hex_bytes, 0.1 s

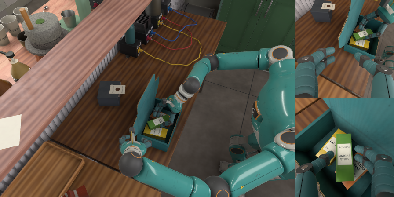R 58 941 594, -57 79 -24, -39 0 92, 47, tips 0 -33 145, 12 30 147, -12 31 147. L -50 826 424, 1 71 70, 100 -1 0, 44, tips 0 31 145, 12 -30 146, -12 -30 146. Base. Camera 1808, 0 79 61, 100 0 0

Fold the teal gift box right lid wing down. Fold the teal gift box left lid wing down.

84B8017648008008009A0800800800800800800800800800800800800800800800A56800800800800800800800800800800800800
